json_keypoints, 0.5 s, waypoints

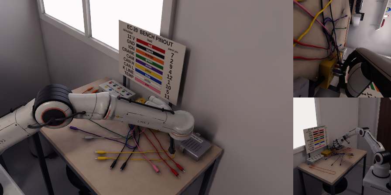R 783 -205 87, 81 31 -49, -36 93 0, 5, tips 22 48 155, 26 86 157, 9 63 94, -14 60 81, -31 57 76. Base. Camera 54 -709 778, 64 52 -57, 66 -75 6
{"arm": {"points": [685.6, -242.1, 145.8, 787.8, -216.6, 87.1, 778.9, -193.0, 87.1], "thumb": [21.9, 47.9, 154.5], "index": [25.8, 85.5, 157.3], "middle": [8.9, 63.3, 94.5], "ring": [-14.5, 60.4, 81.5], "little": [-31.5, 57.3, 75.5]}, "base": [0.0, 0.0, 0.000]}

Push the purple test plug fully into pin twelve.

{"arm": {"points": [686.1, -241.8, 146.8, 786.9, -214.4, 86.9, 779.9, -195.7, 87.0], "thumb": [24.2, 52.9, 154.6], "index": [25.6, 78.9, 156.7], "middle": [8.9, 62.1, 105.2], "ring": [-14.4, 56.7, 93.8], "little": [-30.2, 55.6, 84.5]}, "base": [-0.1, 0.0, 0.000]}
